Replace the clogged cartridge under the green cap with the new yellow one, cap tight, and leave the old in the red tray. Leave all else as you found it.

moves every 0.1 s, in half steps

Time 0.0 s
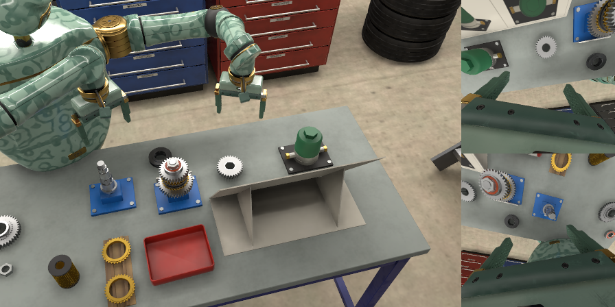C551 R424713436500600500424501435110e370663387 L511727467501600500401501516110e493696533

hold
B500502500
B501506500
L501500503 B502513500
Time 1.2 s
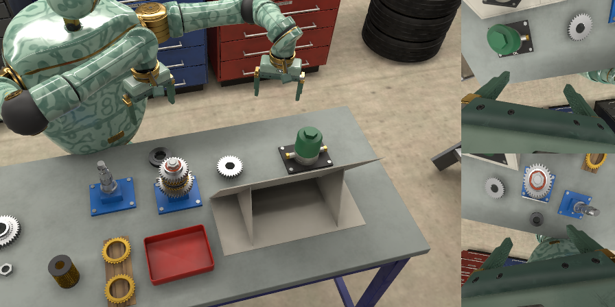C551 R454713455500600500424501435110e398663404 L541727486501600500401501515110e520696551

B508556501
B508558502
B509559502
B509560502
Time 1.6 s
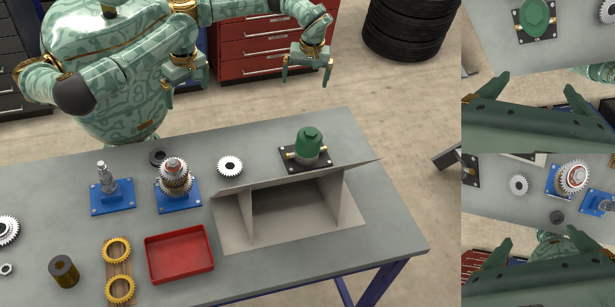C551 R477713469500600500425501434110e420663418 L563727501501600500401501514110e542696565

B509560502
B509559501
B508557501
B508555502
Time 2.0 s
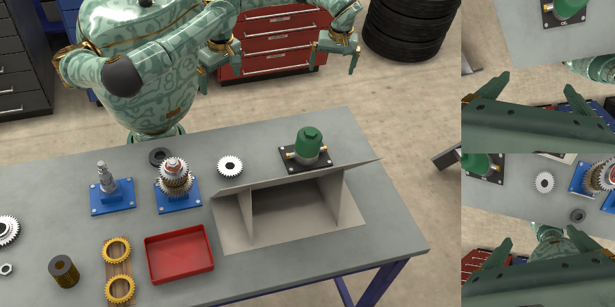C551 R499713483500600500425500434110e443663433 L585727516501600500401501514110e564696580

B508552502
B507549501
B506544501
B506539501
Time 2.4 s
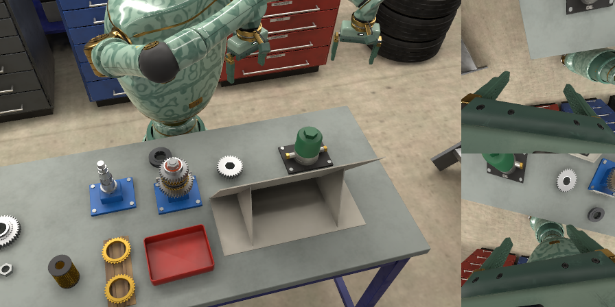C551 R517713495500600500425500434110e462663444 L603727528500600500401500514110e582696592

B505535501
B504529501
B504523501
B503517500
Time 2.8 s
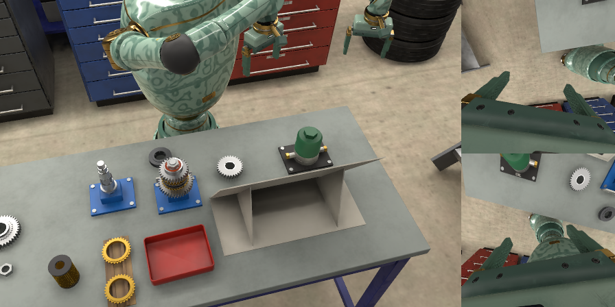C551 R527713502500600500425500433110e473663452 L613727535500600500401501513110e593696600

B501511500
hold
hold
hold
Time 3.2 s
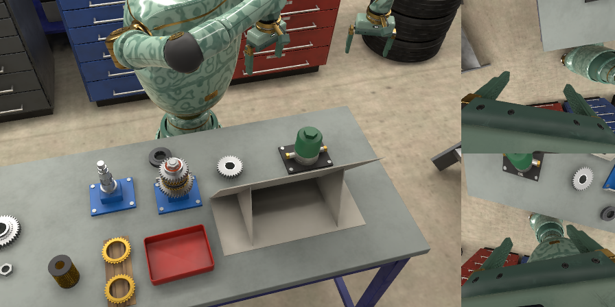C551 R528713503500600500425501433110e475663453 L614727536501600500401501513110e595696601

hold
hold
hold
hold
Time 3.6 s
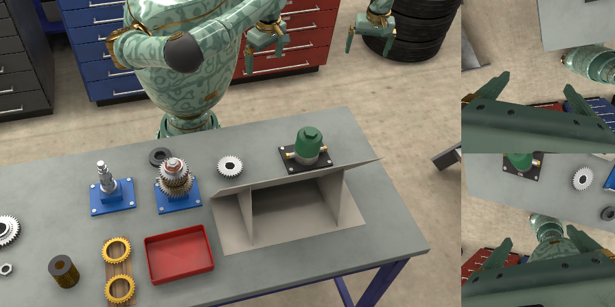C551 R528713503500600500425501433110e475663453 L614727536501600500401501513110e595696601

hold
hold
L487500484500528500500
L474500466500558500500
L464498450500582500500e506502461
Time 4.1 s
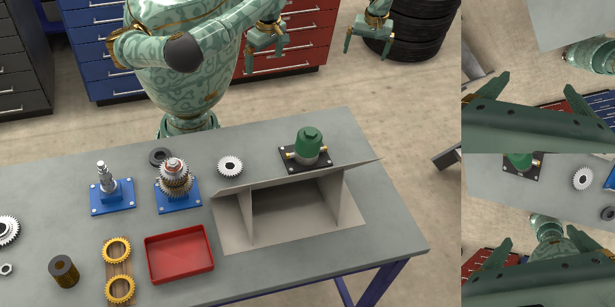C551 R528713503500600500425500433110e475663453 L611727533500600500406500534110e596696598

L455498442500600500500e506494454
L452500438500608500500e505494448
L452502438499608502500e503498447
L452502438499608502500e501500443
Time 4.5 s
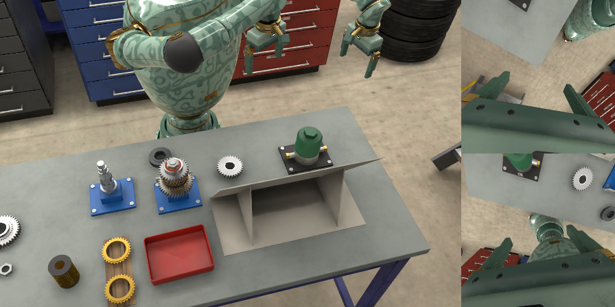C551 R528713503500600500425500434110e475663453 L601727519500600500459500591110e597695587

L452502438497608501500e499500440
L452504438497608501500e496500440
L452506438500608500500e493506433
L452506438500608500500e490508431
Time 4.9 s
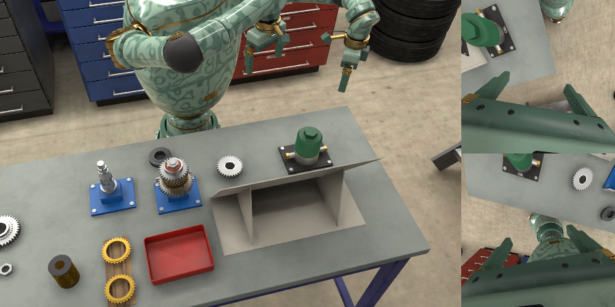C551 R528713503500600500425500434110e475663453 L591728505500600501540500592110e596696573

L452506438497608501500e487508436
L454508439497606501500e484510437
L454512439497606501500e481512435
L454514439497608501500e478512438
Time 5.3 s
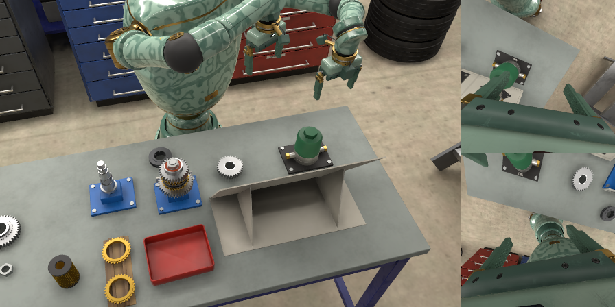C551 R528713503500600500425500433110e475663453 L581730491500600501594500533110e592698558

L454512439497608501500e474512438
L454516439498608499500e467524433
L454518439498606499500e465524436
L458520444499600502500e464528443
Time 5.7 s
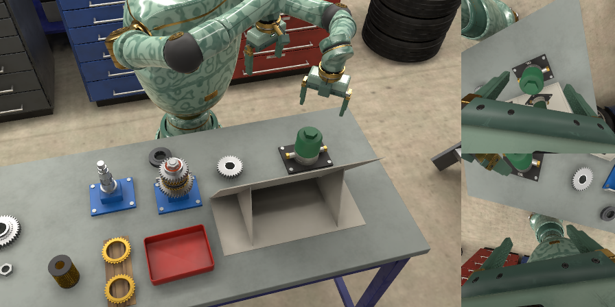C551 R528713503500600500425500434110e475663453 L571734477500600501588500453110e585701544

L462520449499592502500
L470516461497574501500
L477514473498554499500
L488508485498528499500
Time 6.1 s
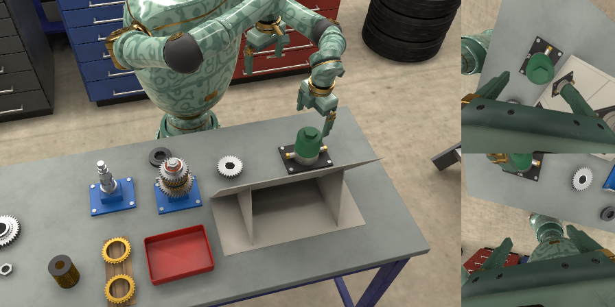C551 R528713503500600500425501434110e475663453 L564738468500600501548501412110e577708534

hold
hold
L501498503500500500500
hold
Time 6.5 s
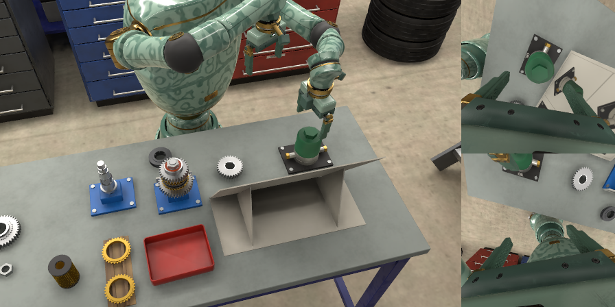C551 R528713503500600500425501433110e475663453 L564738468500600500545500411110e577709533

L500498500
L500502500
L504518501498498499500
L507538500498496499500
L507556500500494500500
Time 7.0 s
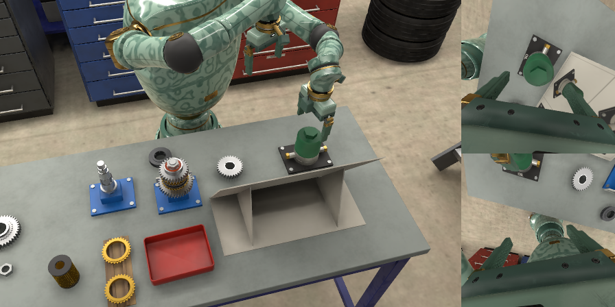C551 R528713503500600500425501434110e475663453 L565743467500600500546500411110e577713534

L503566499500494500500
L500562500500496500500
L497554501500496500500
L497540501500496500500
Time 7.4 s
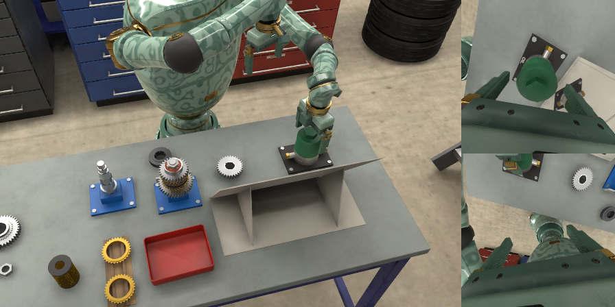C551 R528713503500600500425501434110e475663453 L565756467500600500550500413110e574723535

L499528502
L499514502
hold
hold
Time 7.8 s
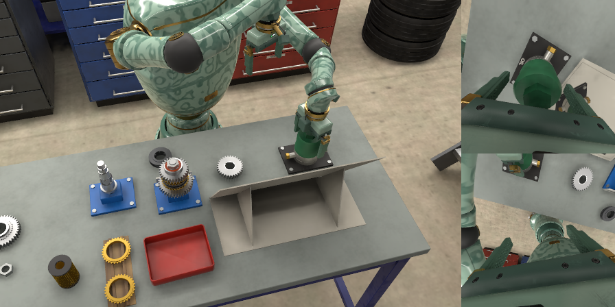C551 R528713503500600500425501434110e475663453 L565760467500600500550500414110e573726536

hold
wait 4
L502498501500500500460
L502498501500500500460
L499498502500500500460
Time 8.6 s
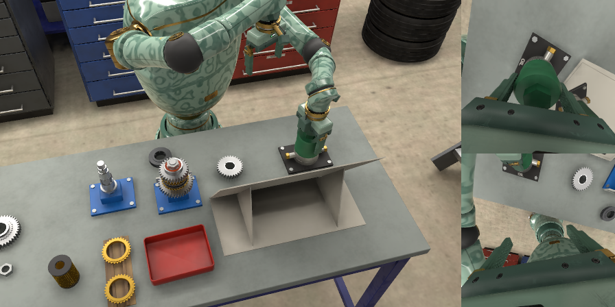C551 R528713503500600500425501433110e475663453 L565760468500600500550500414078e573726536

L500498500498498499460
L500498500500498500490
L500498500500500500490
L500498500500480500490
L500498500500448500500
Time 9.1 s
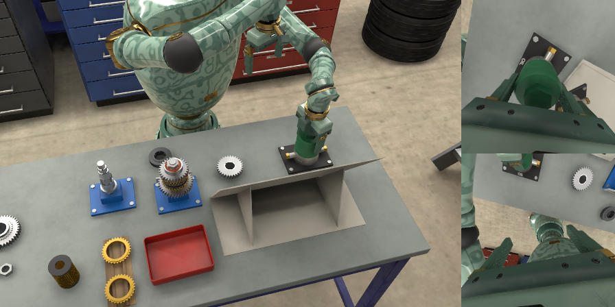C551 R528713503500600500425501434110e475663453 L565760468500600500555500416078e574726536

L500498500500420500500e508486503
L500498500501404498500
L500498500501398498500
L500496500501396498500
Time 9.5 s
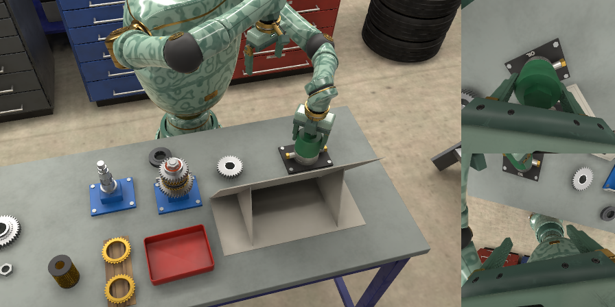C551 R528713503500600500425501433110e475663453 L565760468500600500595500470078e576722537

L500496500501398498500
L500496500503398499500
L502496501503398499500
L502496501503398499500
